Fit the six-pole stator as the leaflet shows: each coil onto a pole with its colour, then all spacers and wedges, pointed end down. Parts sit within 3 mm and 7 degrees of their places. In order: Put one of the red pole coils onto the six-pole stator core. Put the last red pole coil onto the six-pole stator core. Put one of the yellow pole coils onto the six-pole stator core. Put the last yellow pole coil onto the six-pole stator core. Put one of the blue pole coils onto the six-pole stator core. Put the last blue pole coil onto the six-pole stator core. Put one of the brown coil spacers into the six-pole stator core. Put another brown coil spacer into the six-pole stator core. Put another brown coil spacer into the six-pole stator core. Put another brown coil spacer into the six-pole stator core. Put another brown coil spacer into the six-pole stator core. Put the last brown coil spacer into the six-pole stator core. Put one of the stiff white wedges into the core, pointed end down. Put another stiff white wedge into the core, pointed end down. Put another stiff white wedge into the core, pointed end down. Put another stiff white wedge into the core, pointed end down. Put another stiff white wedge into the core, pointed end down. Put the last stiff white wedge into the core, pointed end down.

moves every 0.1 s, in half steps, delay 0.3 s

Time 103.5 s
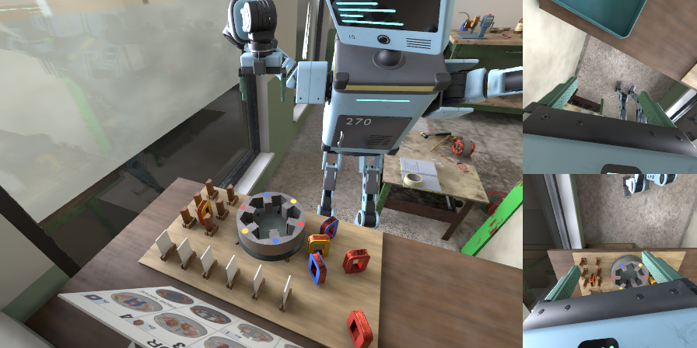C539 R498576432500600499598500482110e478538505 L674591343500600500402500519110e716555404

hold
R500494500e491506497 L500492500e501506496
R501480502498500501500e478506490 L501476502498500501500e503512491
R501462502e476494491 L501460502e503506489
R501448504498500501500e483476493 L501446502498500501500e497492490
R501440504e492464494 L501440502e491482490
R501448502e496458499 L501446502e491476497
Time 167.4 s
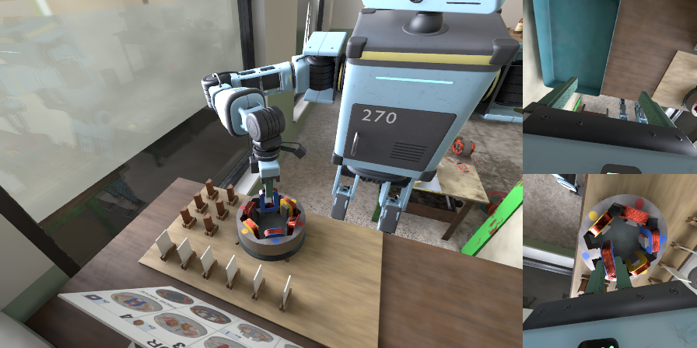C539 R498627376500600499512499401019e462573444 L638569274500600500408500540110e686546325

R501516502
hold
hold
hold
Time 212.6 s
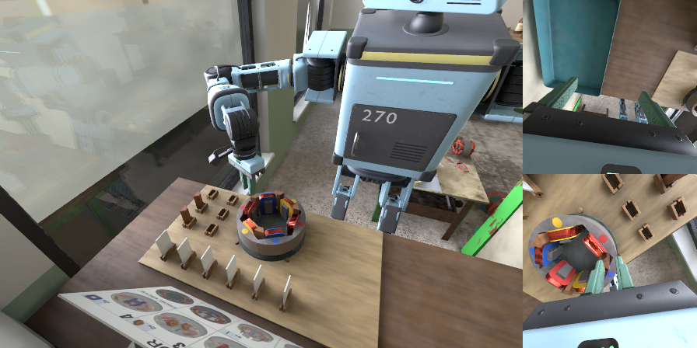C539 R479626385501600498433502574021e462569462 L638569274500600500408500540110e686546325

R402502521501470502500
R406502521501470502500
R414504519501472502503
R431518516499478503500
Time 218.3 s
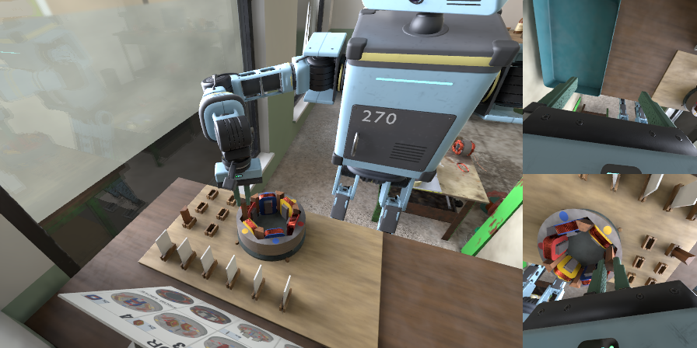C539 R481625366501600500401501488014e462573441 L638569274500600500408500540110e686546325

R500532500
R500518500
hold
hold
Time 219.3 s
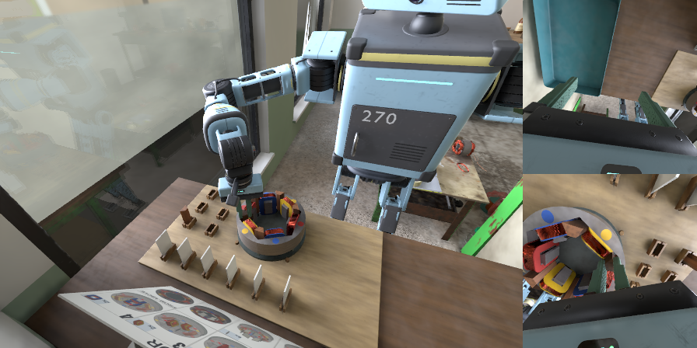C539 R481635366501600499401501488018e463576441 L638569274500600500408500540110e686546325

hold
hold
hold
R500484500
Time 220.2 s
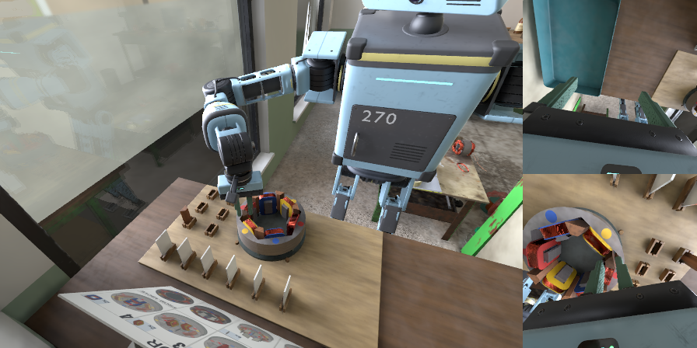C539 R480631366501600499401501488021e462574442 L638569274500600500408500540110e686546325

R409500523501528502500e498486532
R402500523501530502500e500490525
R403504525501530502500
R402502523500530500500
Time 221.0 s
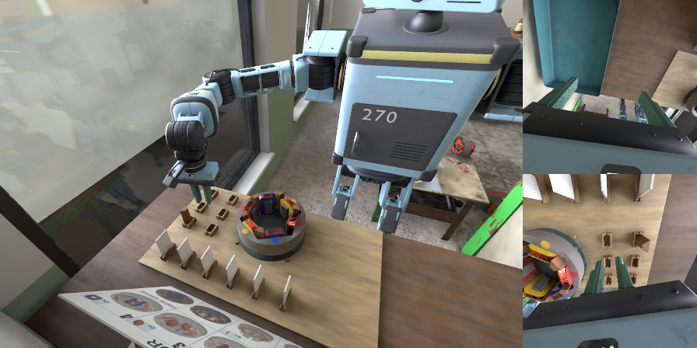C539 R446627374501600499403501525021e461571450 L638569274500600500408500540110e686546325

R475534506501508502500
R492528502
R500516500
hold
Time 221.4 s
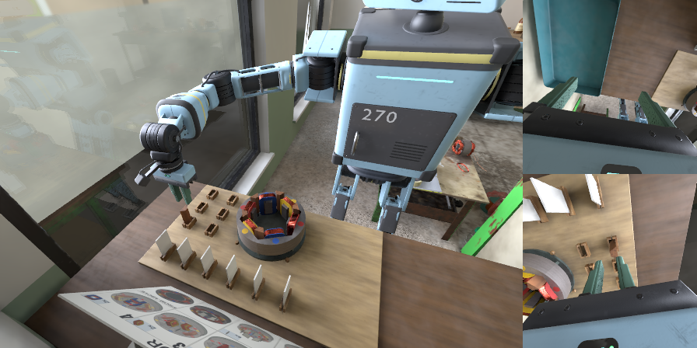C539 R433631377500600500408500539024e462572449 L638569274500600500408500540110e686546325

hold
hold
hold
R500508500
R500516500
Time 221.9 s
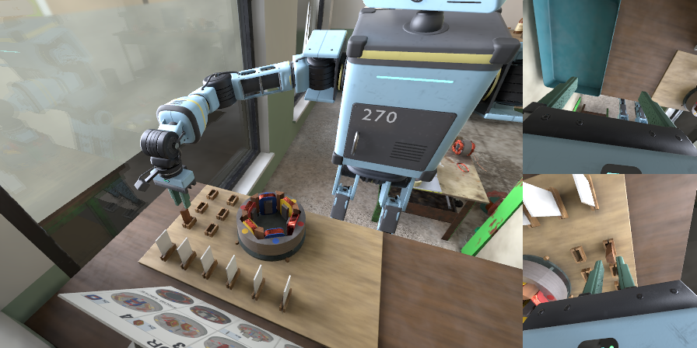C539 R433634378500600500408500540024e462573449 L638569274500600500408500540110e686546325

R500524500500498500500
R499526498
R500524500
R500516500
R500508500
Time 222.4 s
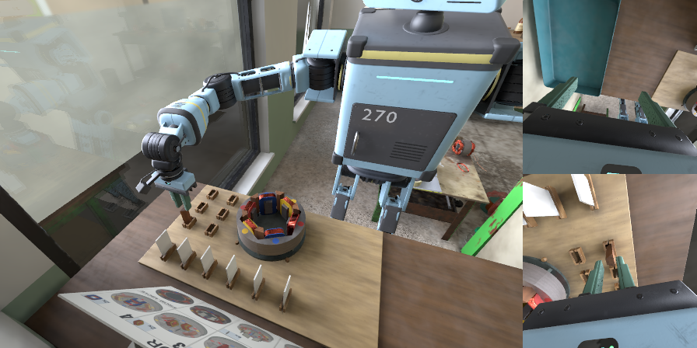C539 R433638377500600500408500539024e462574448 L638569274500600500408500540110e686546325

hold
hold
R500500500500500500484
hold
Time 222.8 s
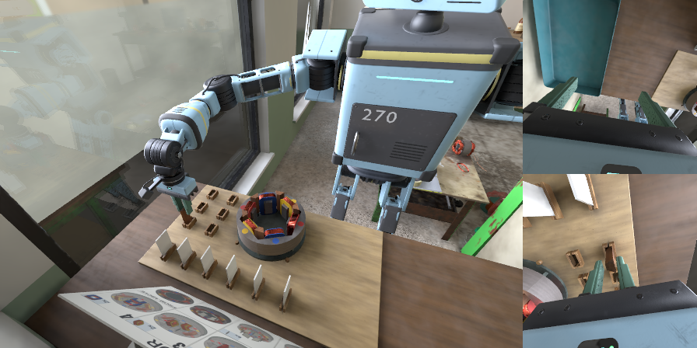C539 R433641377500600500408500539024e462575448 L638569274500600500408500540110e686546325

hold
hold
hold
hold
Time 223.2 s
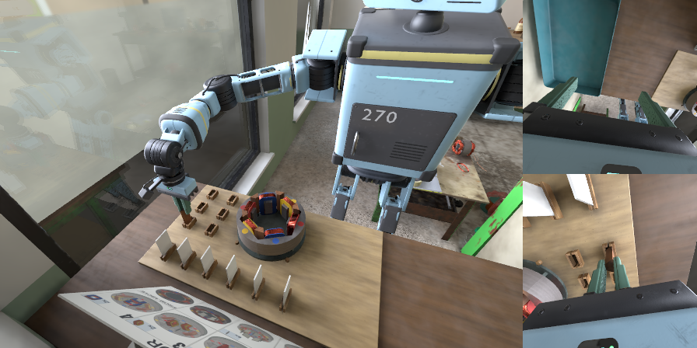C539 R433641377500600500408500539014e462575448 L638569274500600500408500540110e686546325

R500482500
R500462500
R500436500
R500418500
R502406499500498500500
R508410498500492500500
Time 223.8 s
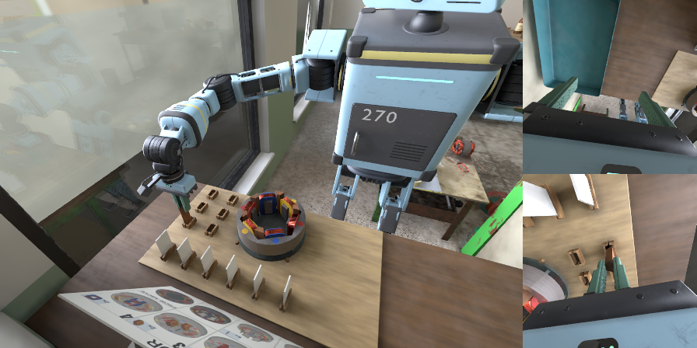C539 R433635377500600499408500539014e462573449 L638569274500600500408500540110e686546325

R525430492500474500500
R546452485502456499500
R563474480502440499500e498488494
R572490477499430498500
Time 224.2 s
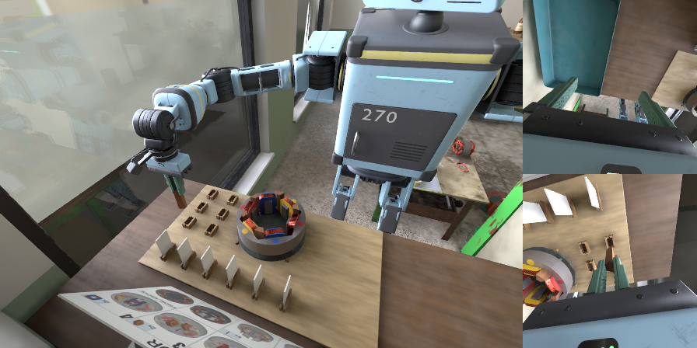C539 R434616377499600499406500535014e461568450 L638569274500600500408500540110e686546325

R576500476499426498500
R576498476500426500500
R576500476502426499500
R576500476501426497500
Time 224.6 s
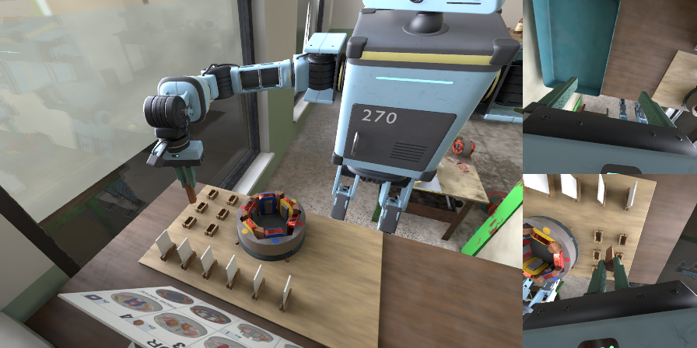C539 R448612373500600499401500489014e461567448 L638569274500600500408500540110e686546325

R576500476501428497500
R576500476500428500500
R577500478500426500500
R577500478500426500500e506498465
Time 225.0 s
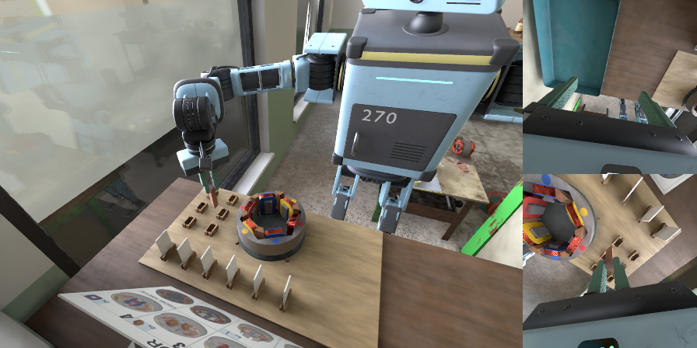C539 R464611368500600500422500438014e461568443 L638569274500600500408500540110e686546325

R576502476499426498500e509498462
R576500474499428498500e509500457
R576500476500428500500
R577502478500426500500
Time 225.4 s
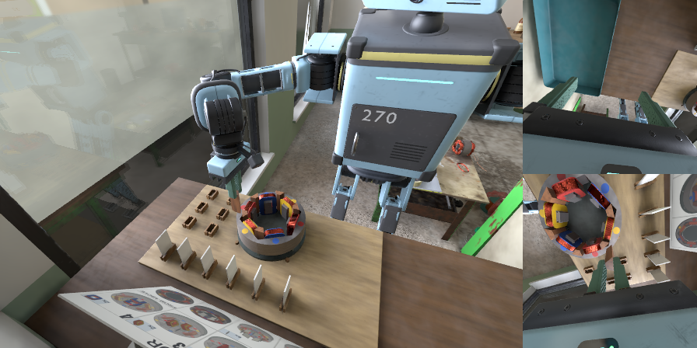C539 R481611363499600499466499406014e463568436 L638569274500600500408500540110e686546325

R576498476500426500500
R572502477500430500500
R563514480500440500500
R548524485499454498500
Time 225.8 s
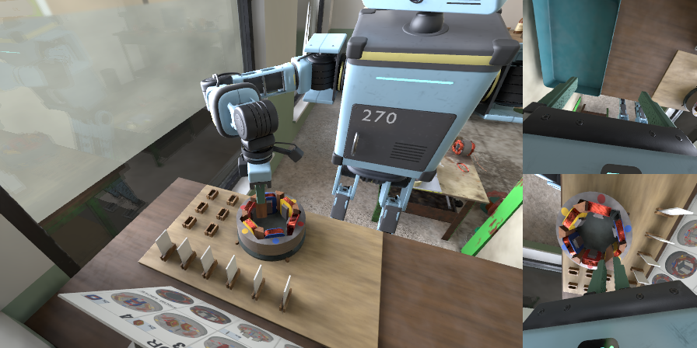C539 R497611357500600499521499402014e466569425 L638569274500600500408500540110e686546325

R529528491499472498500
R511526496500488500500
R502516499
hold
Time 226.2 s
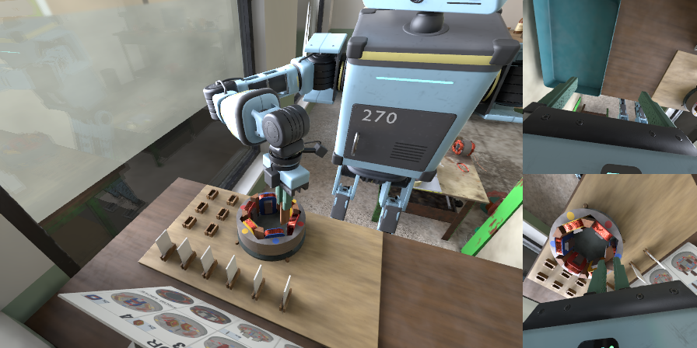C539 R510615353500600499558499418014e469571418 L638569274500600500408500540110e686546325

hold
hold
hold
hold
hold
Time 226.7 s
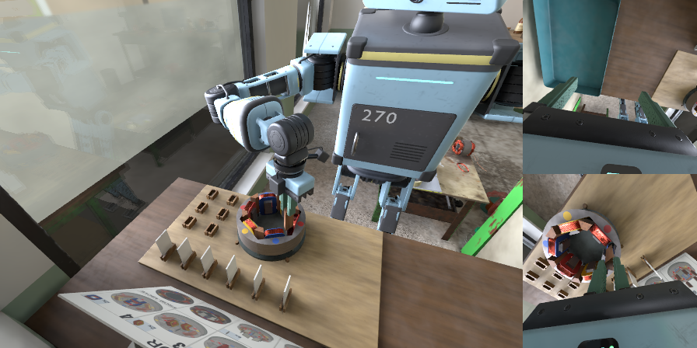C539 R510618353500600499560499420014e469572418 L638569274500600500408500540110e686546325

R500512500
R500526500
R500540500
R499544498500502500500
R500548500
R500546500500500500500
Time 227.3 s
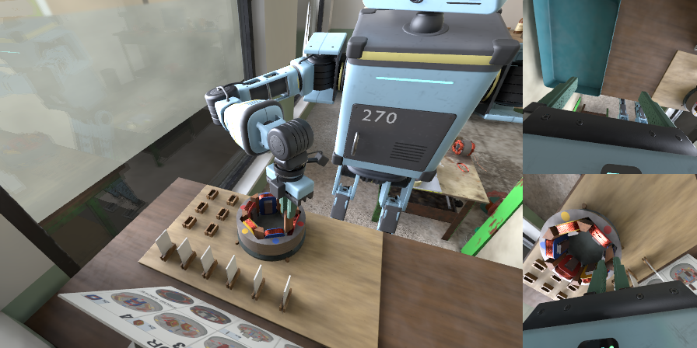C539 R510623353500600499560499420014e469574419 L638569274500600500408500540110e686546325

R500540500
R500530500
R500516500
R500504500
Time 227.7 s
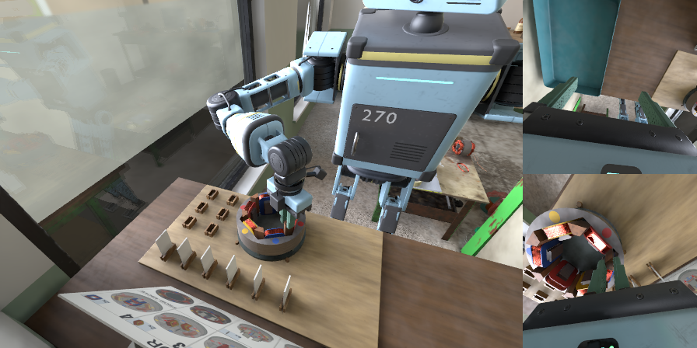C539 R510632353500600499559500420014e470579419 L638569274500600500408500540110e686546325

hold
hold
hold
R500500500
hold
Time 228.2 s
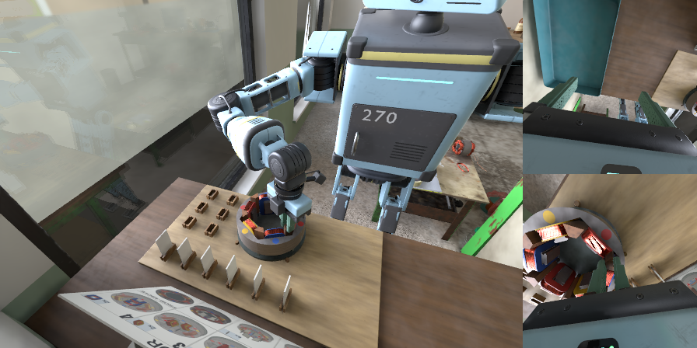C539 R510634353500600499559499420014e470579419 L638569274500600500408500540110e686546325

hold
hold
R500500500500500500510
R500500500500500500507
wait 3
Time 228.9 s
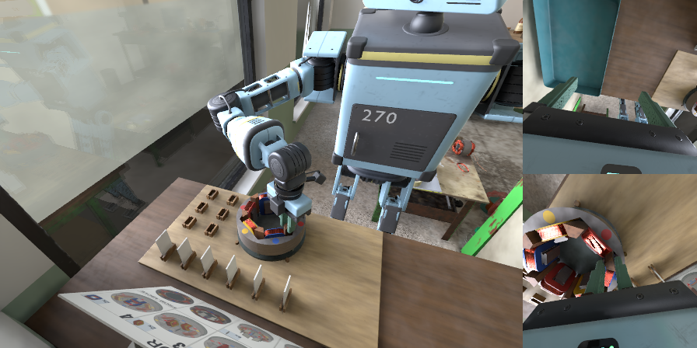C539 R510634353500600499559500420021e470579419 L638569274500600500408500540110e686546325

hold
R500486500
R499472496500502500503
R499464484500512500500
R499466469500524500506
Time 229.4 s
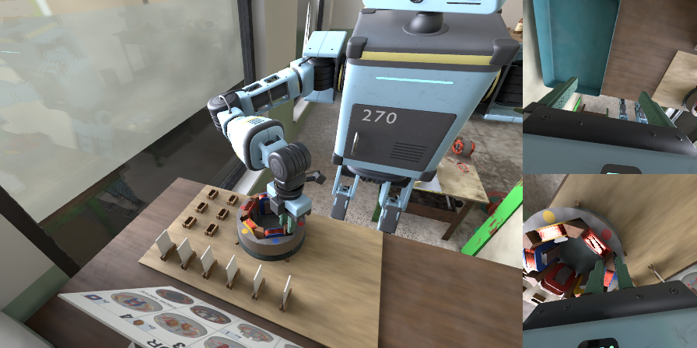C539 R510634353500600499560500420021e470579419 L638569274500600500408500540110e686546325

R495478445500542500500
R493492425500558500507
R494502414500568500500
R492502410500570500506
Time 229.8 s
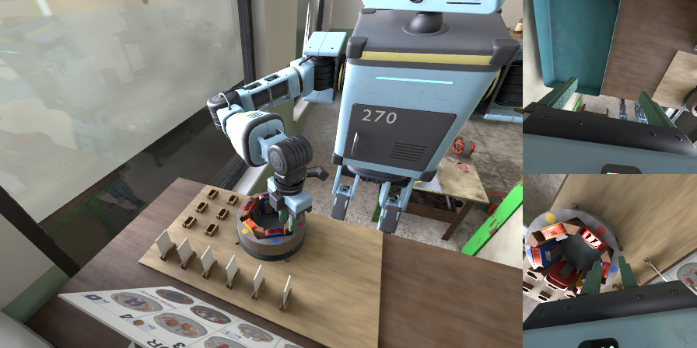C539 R510627348500600499549499413030e472577414 L638569274500600500408500540110e686546325

R492502410498568501500
R492502414499566503504
R493506427499558503500
R494510443498544501500
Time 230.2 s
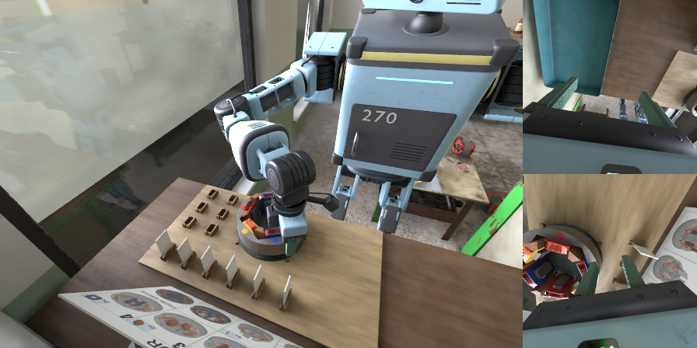C539 R508627330501600500501500400043e481577400 L638569274500600500408500540110e686546325

R495514466498528501500
R496516482498514501500
R498512494
hold
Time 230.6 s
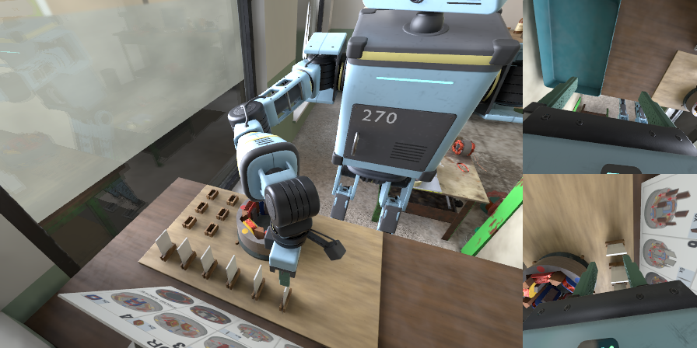C539 R507628316501600500463500407047e490577390 L638569274500600500408500540110e686546325

hold
hold
hold
R500514500
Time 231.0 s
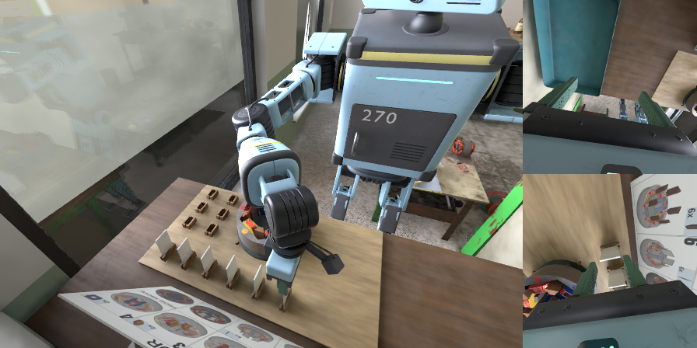C539 R507630314500600499460500408047e491577390 L638569274500600500408500540110e686546325

R500526500
R500530500
R500524500500498500500
R500514500
R502506499
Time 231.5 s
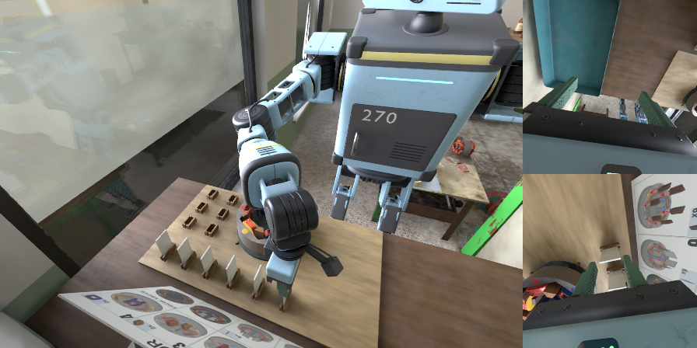C539 R507634314500600500460500408047e491579390 L638569274500600500408500540110e686546325

hold
R500500500500500500484
hold
hold
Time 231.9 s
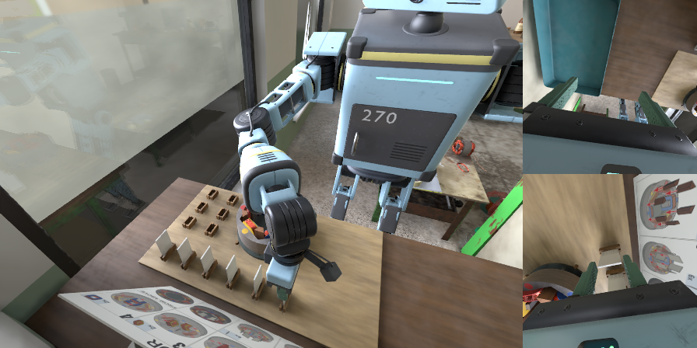C539 R507636314500600499461500408047e492580390 L638569274500600500408500540110e686546325

hold
hold
hold
R500484500
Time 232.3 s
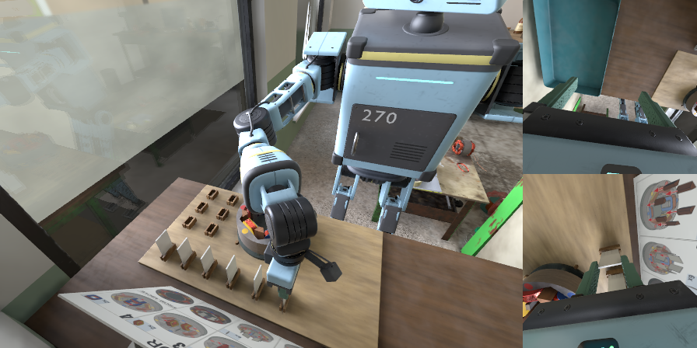C539 R507636314500600499461500408039e491580390 L638569274500600500408500540110e686546325

R500462500
R500434500
R501416502
R499404503
R501408508500504500500
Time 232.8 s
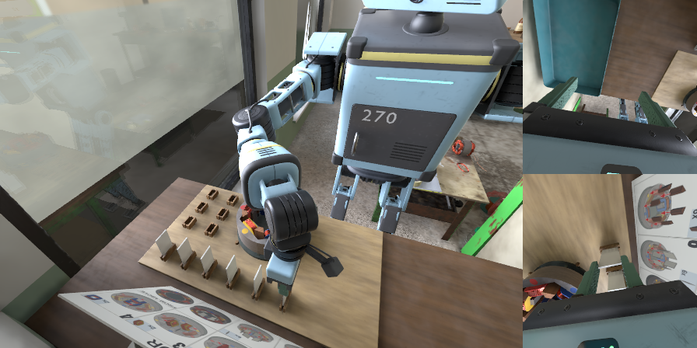C539 R507629314500600499461499408039e491577390 L638569274500600500408500540110e686546325

R500428532500510500500
R499454557499518498500
R498476580499528498500
R499492597501534497500e439500572
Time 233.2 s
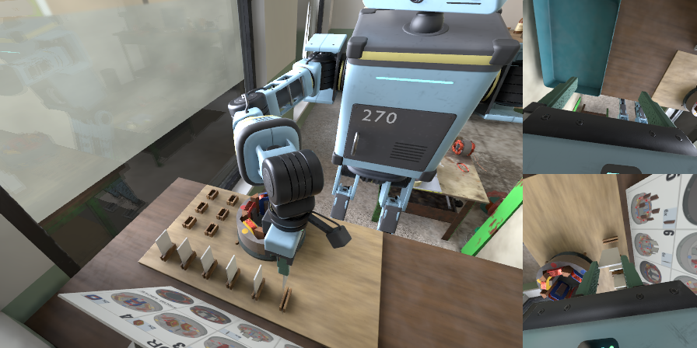C539 R507610317500600499458499409039e487568392 L638569274500600500408500540110e686546325

R497500604501536497500e438492583
R500502605501536497500e445496585
R501506601499534498500
R501512590499532498500
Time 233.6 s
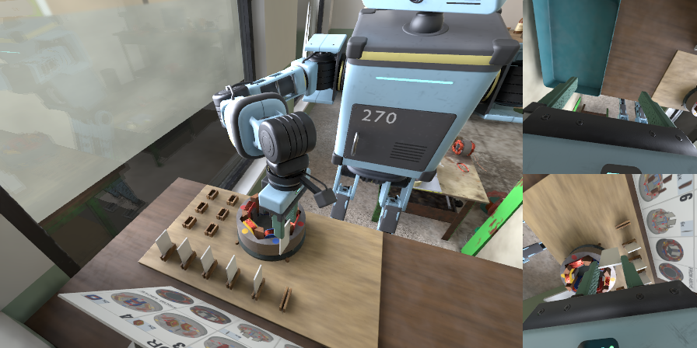C539 R506607337501600498438499421039e475568406 L638569274500600500408500540110e686546325

R502528566501524497500
R505544541501516497500
R505546517
R505534503500504500500
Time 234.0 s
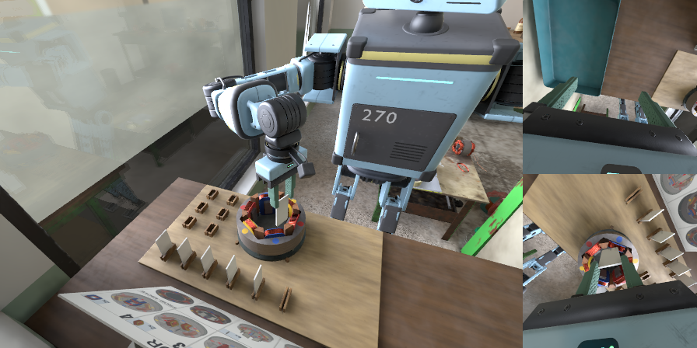C539 R507609355501600497422499437039e467569422 L638569274500600500408500540110e686546325

R503518497
R499504498500500500500
R500500500
hold
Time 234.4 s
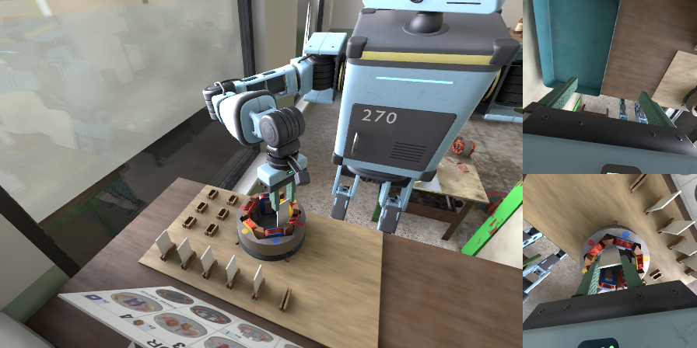C539 R508617357502600497420500440039e467573424 L638569274500600500408500540110e686546325

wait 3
R499502498
R501504497
R501508497
R502510499
R500516500
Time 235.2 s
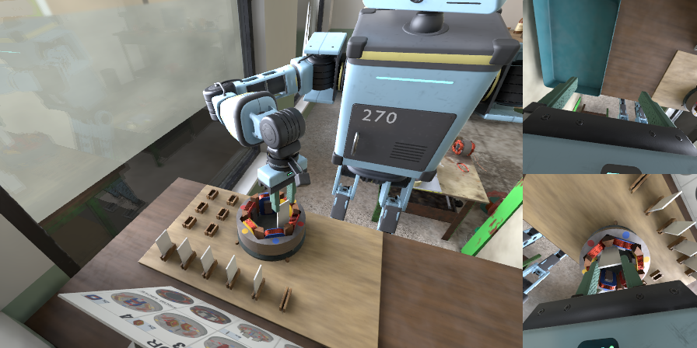C539 R507617357502600497420500440039e467573423 L638569274500600500408500540110e686546325

R500522500
R500534500
R500544500
R500550500
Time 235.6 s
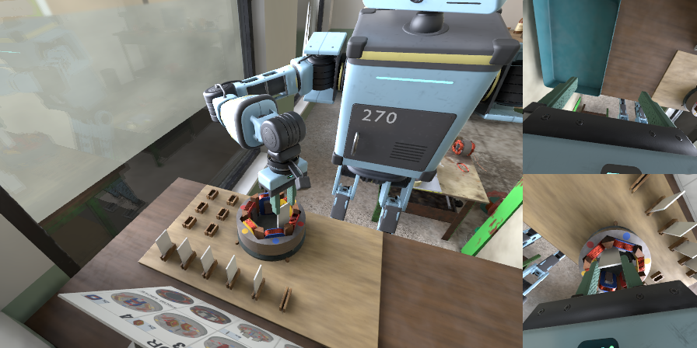C539 R508620357502600497420500440039e467574424 L638569274500600500408500540110e686546325

R500546500
R500538500
R500528500
R500516500
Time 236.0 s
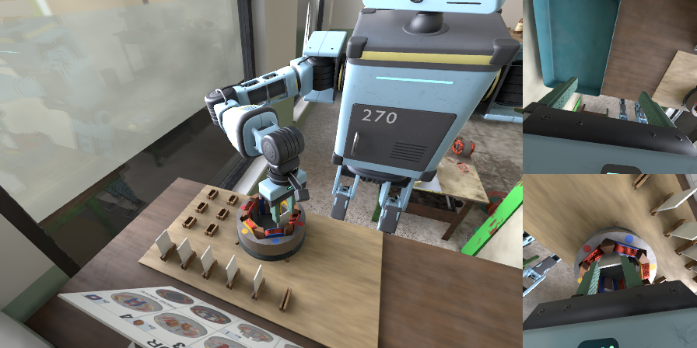C539 R508629356502600497420500440039e467578424 L638569274500600500408500540110e686546325

hold
hold
hold
hold
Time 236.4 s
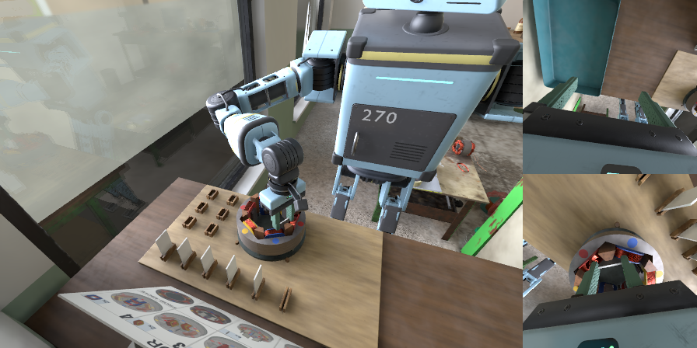C539 R508634356502600497420500440039e468580425 L638569274500600500408500540110e686546325

R500500500500500500510
R500500500500500500506
hold
hold
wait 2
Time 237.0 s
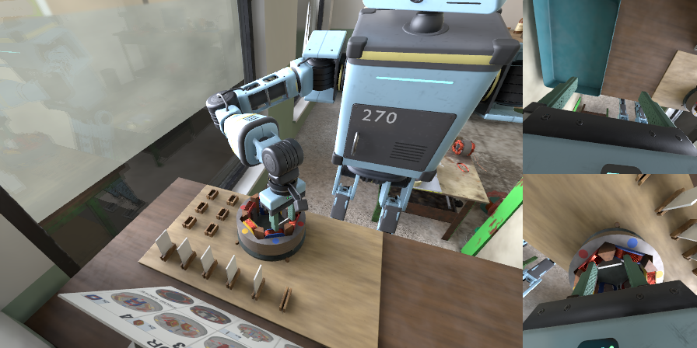C539 R508634356502600497420500440045e468580425 L638569274500600500408500540110e686546325

R500480500
R497464497500498500500
R490460480500490500500
R481468460501482502500
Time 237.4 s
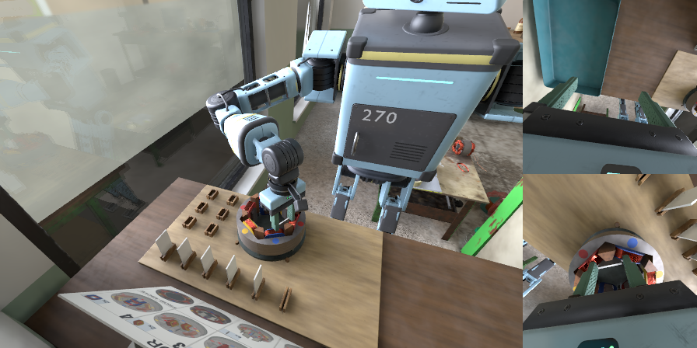C539 R508634357502600497420500440045e468580425 L638569274500600500408500540110e686546325

R468482433501472502500
R458496413503464501503e525486442
R453502404503460501500
R452502402501460502500
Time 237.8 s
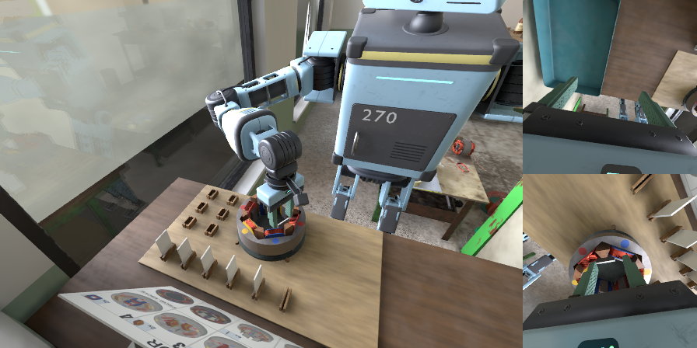C539 R505626351501600497426499433045e469577419 L638569274500600500408500540110e686546325

R456506413501464502500
R462508426499468503500
R475514449499478503500
R488520475499490503500
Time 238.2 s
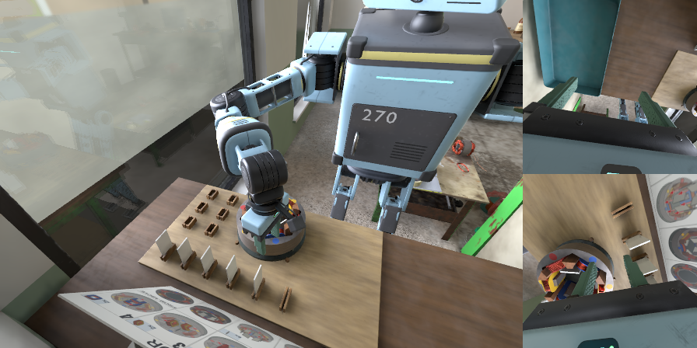C539 R495627330501600500448500415048e477574404 L638569274500600500408500540110e686546325

R495516491
hold
hold
hold
